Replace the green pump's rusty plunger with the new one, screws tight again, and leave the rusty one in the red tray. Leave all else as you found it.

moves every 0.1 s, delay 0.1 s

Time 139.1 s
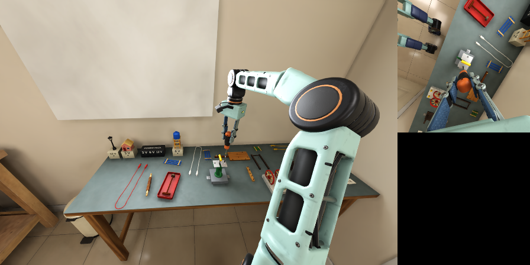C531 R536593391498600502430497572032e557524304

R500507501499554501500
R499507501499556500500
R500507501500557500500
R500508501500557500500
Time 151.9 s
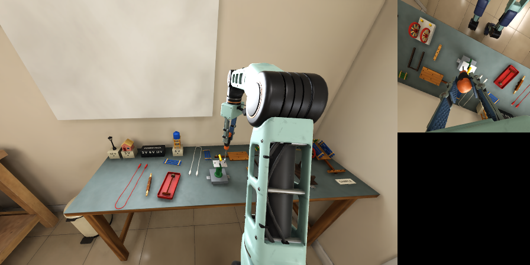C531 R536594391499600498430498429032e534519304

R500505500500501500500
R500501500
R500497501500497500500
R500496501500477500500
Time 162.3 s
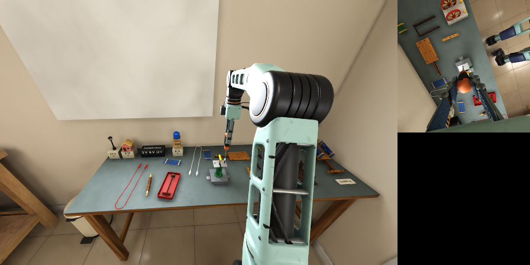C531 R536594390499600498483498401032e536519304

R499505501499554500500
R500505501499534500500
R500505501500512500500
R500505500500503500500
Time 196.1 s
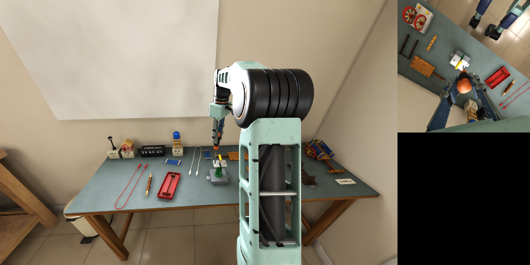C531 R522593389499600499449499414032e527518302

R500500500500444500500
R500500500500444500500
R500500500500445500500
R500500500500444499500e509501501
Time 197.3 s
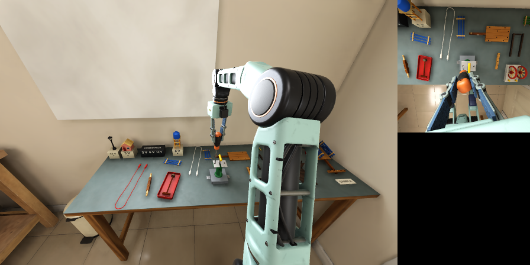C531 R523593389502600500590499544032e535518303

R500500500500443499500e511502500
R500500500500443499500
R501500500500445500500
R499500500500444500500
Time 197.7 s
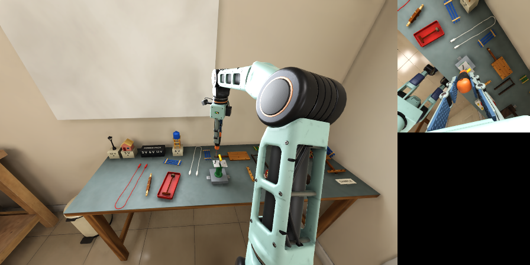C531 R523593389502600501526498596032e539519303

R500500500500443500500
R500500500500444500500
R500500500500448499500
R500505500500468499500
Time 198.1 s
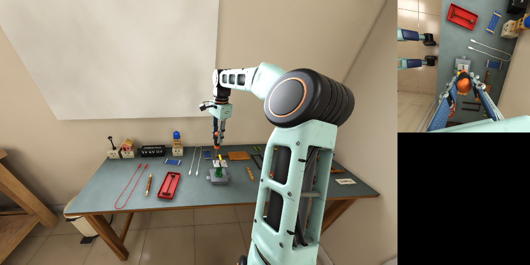C531 R523593389500600501445499583032e544520303

R500508500500489500500
R500506500
hold
hold
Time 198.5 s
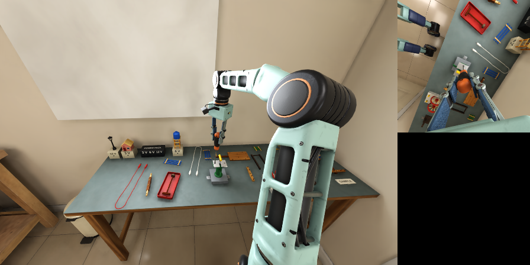C531 R523594390500600502429499571032e545520304

R500505500500519500500
R500505500500538501500
R500505501500545501500
R500505501500545500500e495499501
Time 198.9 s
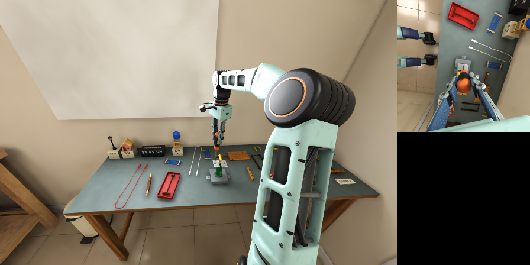C531 R523594389500600502459498591032e543519303

R500505501500545500500
R500505501500546501500
R501505501500545501500
R500505501500545500500
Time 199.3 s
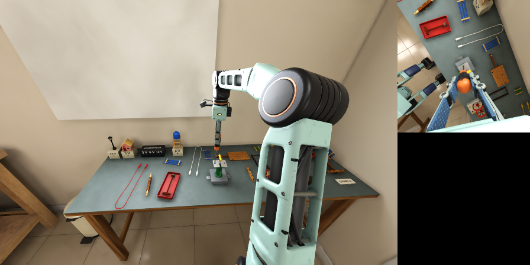C531 R523594389501600501525499597032e541519303

R500505501500545500500
R500505501500546500500
R501505501500546500500
R500505501500545500500
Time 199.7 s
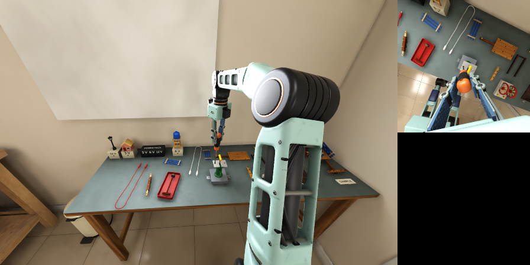C531 R522594389501600500580499560032e537519303

R501505501500545500500
R501505501500545499500
R501505501500546499500
R501505500500546499500
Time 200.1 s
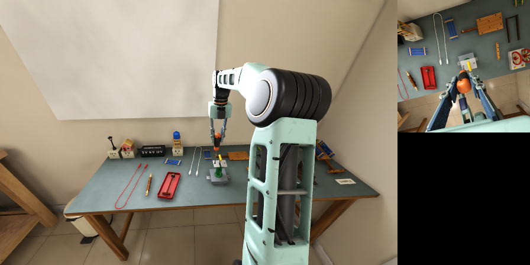C531 R522594390501600499600499499032e534519304

R501505500500547500500
R501505500500545500500
R501505501499534499500
R500500501500499500500
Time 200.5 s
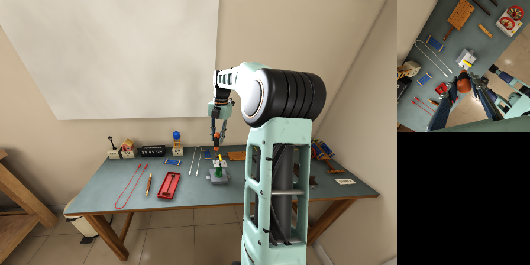C531 R522594390500600499580499440032e532518303

hold
hold
hold
hold
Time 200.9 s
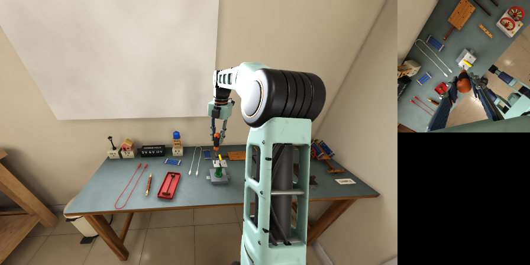C531 R522594389500600499584499446032e532518303

R500495500
R501489500
R503481498499503502500
R507479495496507504500
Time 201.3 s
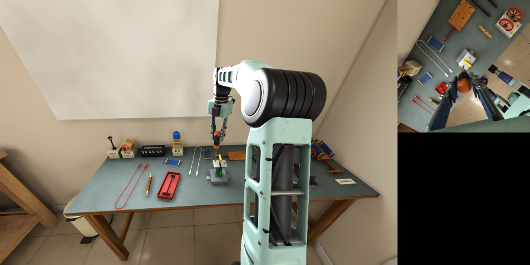C531 R523591389499600499584500445032e532518303

R517487490491516509500
R526498485486525514500
R532506482485530518500
R533510481486532521500
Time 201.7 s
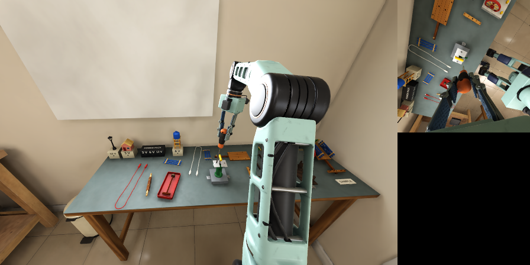C531 R531586384481597486564501423032e537520306

R532511481489532522500
R532511482491531523500
R532510482494531524500
R532510483497531523500
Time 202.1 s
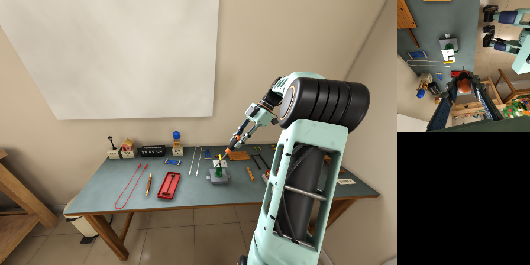C531 R545591376443581490520502402032e550522304

R533511483500532524500
R533514483502532524500
R534524483506531523500
R533534484509530521500
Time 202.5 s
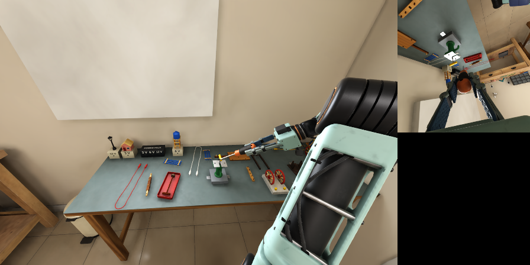C531 R559597369420555525470501405032e560520294

R531546485509528519500
R526554487509524516500
R521559490509519511500e549535501
R517560492508515508500
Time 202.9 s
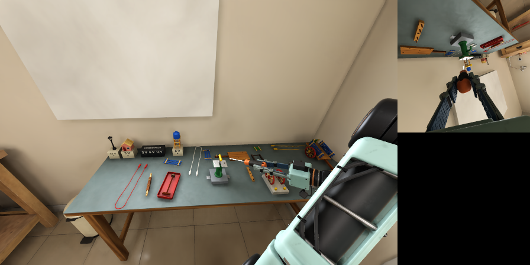C531 R572618363427526563434500424032e576527291

R515562493507514506500
R514561493507513505500
R512557493506511505500
R510550495505509504500
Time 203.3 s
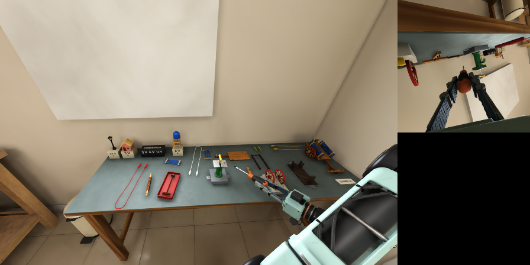C531 R579645360440510579420501440032e598550292

R506541497502506502500
R502531499500503501500
R500521500
R500513500500500500516
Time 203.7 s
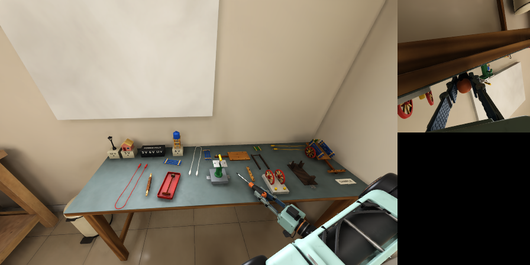C531 R581662359446505584416500446032e608570292

R500506500
hold
R499500500
hold
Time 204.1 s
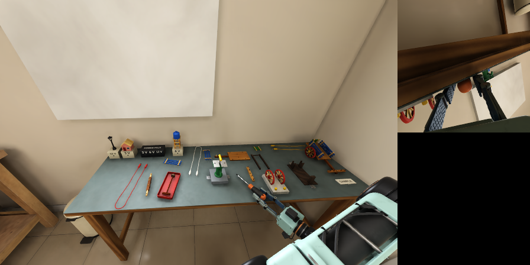C531 R581664359446505584416500446048e609573292

hold
hold
R500499500493500495500
R500498501485500490500
R499497501479500487500
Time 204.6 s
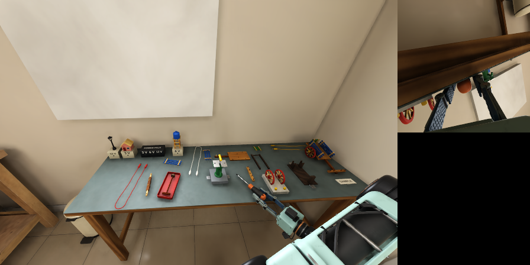C531 R581664359446510584416500446048e607570293

R499497502474500485500
R500497501472500483500
R500497500472501482500
R500498500473501483500
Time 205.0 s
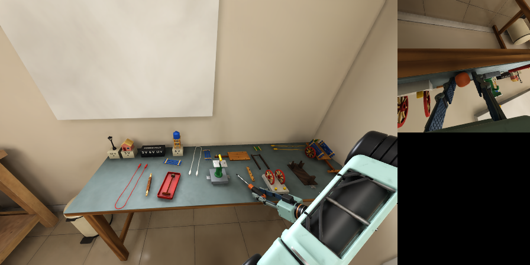C531 R580662360453551572416500446048e589543299

R500498500473500484500
R500499501473500484500
R500499502474501484500
R500500502479501486500
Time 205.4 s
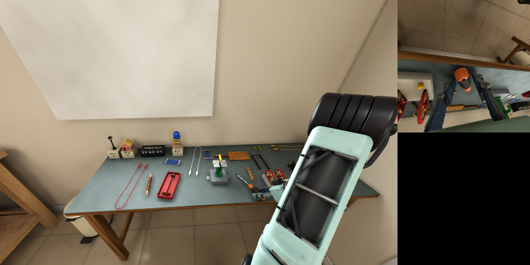C531 R580662360472586543416499446048e562526304

R501500502484500489460
R501501501491500494460
R500501501497500499460
R500501499499500500463
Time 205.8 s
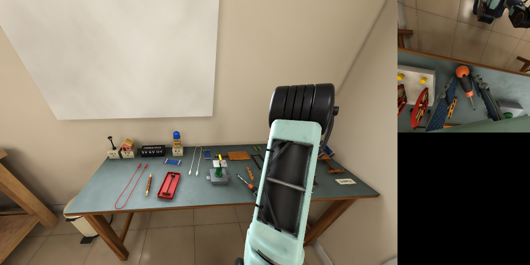C531 R580661360488597521415501447037e547525310

R500501499500500500500
hold
hold
hold
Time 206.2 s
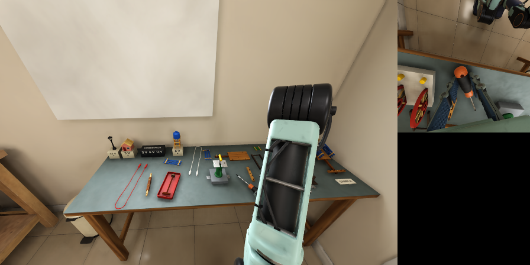C531 R580662360487597521415501447032e547525310

R500485500
R500468500
R499454500
R499450500
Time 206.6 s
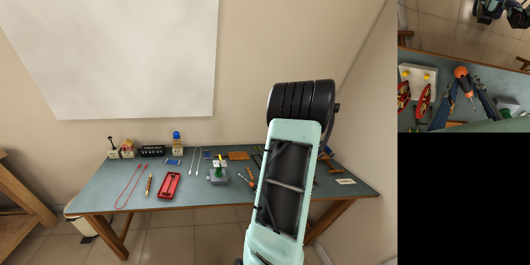C531 R580655360487597521415500447032e544522307

R500448501
R500449500
R500448500
R499449500
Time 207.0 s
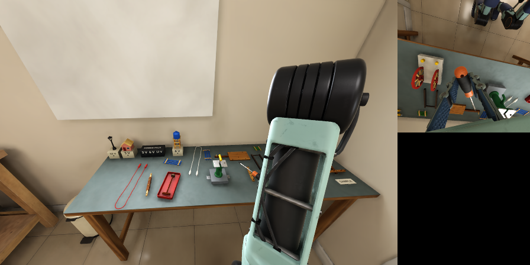C531 R580633360488597521415501447032e538515294

R499456500
R500466500
R500481500
R500494501
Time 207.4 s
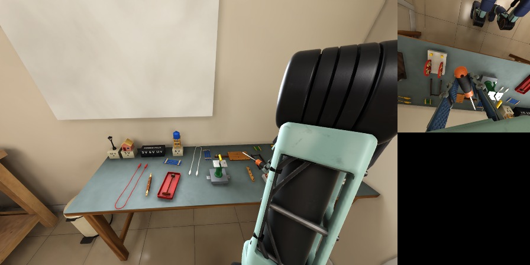C531 R580613360488597520415501447032e535511285

hold
hold
hold
B500498500
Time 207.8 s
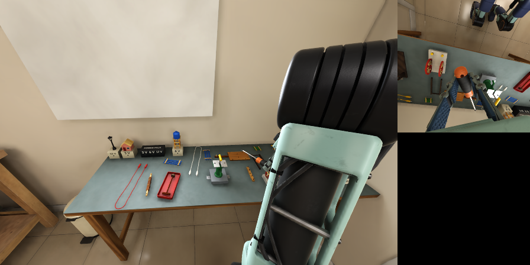C531 R580612360488597520415500447032e535511284

B500496500
B500493500
B500490500
B500486500
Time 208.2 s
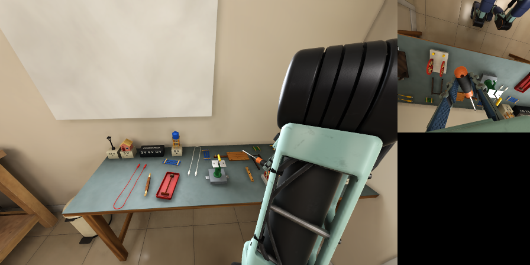C531 R580612360488597520415500447032e535511284

B500483500
B500481500
B500479500
B500476500
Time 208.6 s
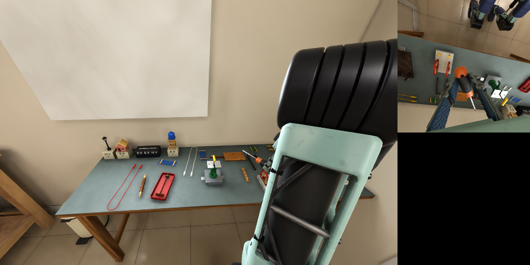C531 R580612360488597520415500447032e534511284

B500474500
B500471500
B500469499
B500468499
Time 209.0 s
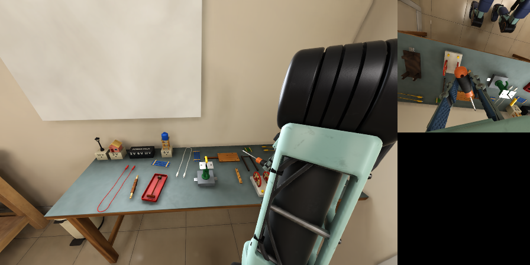C531 R580612360488597520415500447032e534511284

B500466500
B500465500
B500464500
B500463500
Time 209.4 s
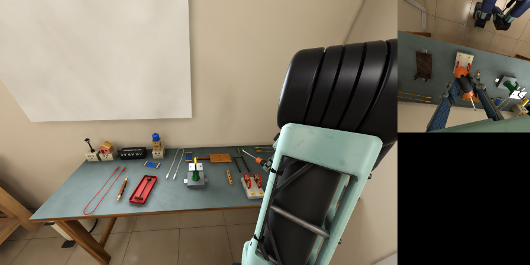C531 R580612360488597520415500447032e533511284

B500462500
B500461500
B500461500
B500461500
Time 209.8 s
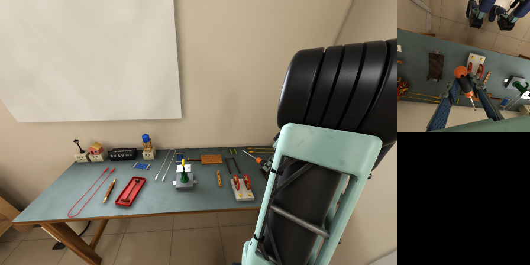C531 R580612360488597520415500447032e533511284

B500461499
B500462499
B500463500
B500463500
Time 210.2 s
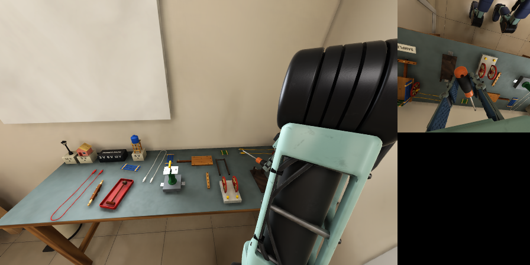C531 R580612360487597520415500447032e533511284

B500464500
B500466500
B500468500
B500470500
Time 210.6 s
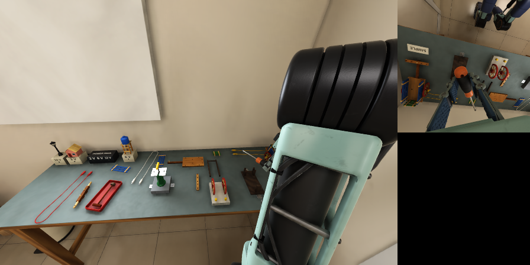C531 R580612360487597520415500447032e534511284

B500472500
B500474500
B500476499
B500478499
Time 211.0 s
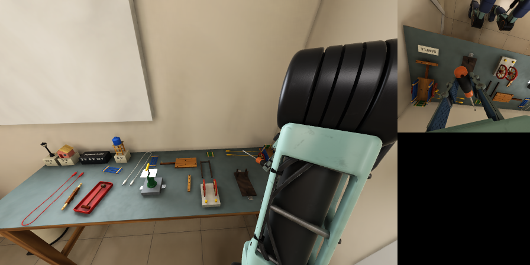C531 R580612360488597520415500447032e534511284

B500481500
B500484500
B500486500
B500489500
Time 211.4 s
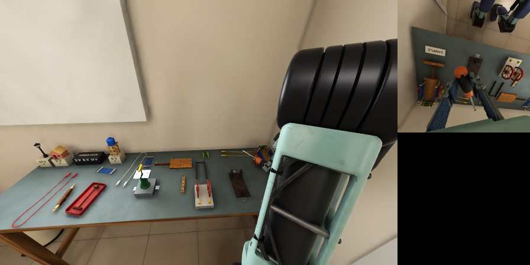C531 R580612360488597520415500447032e535511284

B500493500
B500496500
hold
hold
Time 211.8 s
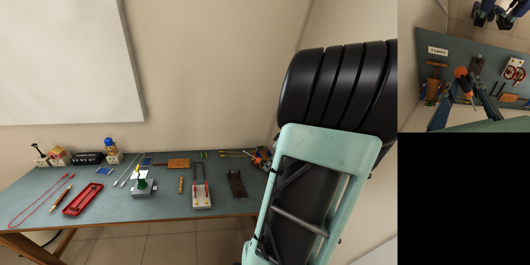C531 R580612360488597520415500447032e535511284

hold
R499489504500498500500
R498482510500495500500
R494493526500488500500
